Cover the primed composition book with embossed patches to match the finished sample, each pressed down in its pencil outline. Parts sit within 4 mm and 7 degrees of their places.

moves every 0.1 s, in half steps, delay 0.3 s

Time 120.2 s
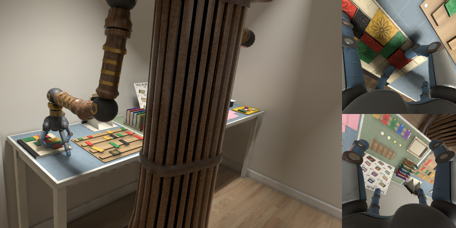C517 R518556707500600500417500444195t500390679i609500679m500609679r391500679e617496675 L360664578498600502567500574049t500536666i641500662m500468663r363500665e439582508

hold
Lr499500499
Li501500499r499500499
Li502500498r497500497
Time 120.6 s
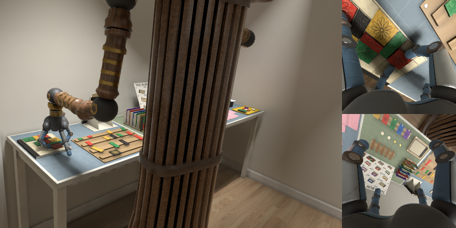C517 R518556707500600500417500444195t500390679i609500679m500609679r391500679e617496675 L360664578498600502567500574051t500535665i645500659m500465665r355500658e439582508

L499498497t500498498m500503498r498500498
L501494498t500492498m500509498
L501490498t500494499i502500498m500505499
L499490497t500501500i501500499m500500499r498500498
Lt500504500i502500498m500502500r497500497
Lt500498500m500505500
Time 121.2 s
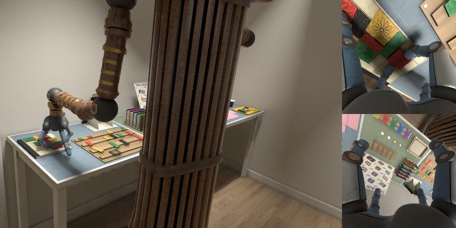C517 R518556707500600500417500444195t500390679i609500679m500609679r391500679e617496675 L360663578498600502567500574046t500532663i644500660m500467663r357500660e439582508

Lt500491500m500505500
Lt500494500m500505500
L499502497m500501500
L499508497t500500499i502500498m500502499r497500497
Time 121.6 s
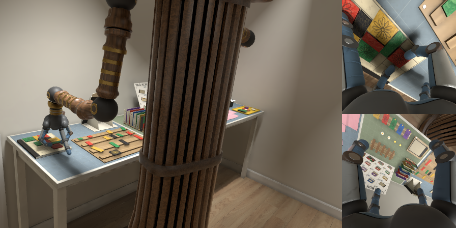C517 R518556707500600500417500444195t500390679i609500679m500609679r391500679e617496675 L360662578498600502567500574041t500532663i643500661m500471663r358500661e439582508

L501512498t500498500i503500497m500502500r496500496
L501510498t500499499i503500497m500501499r497500497
L499508497i503500498r497500497
Lt500499500i505500496m500501500
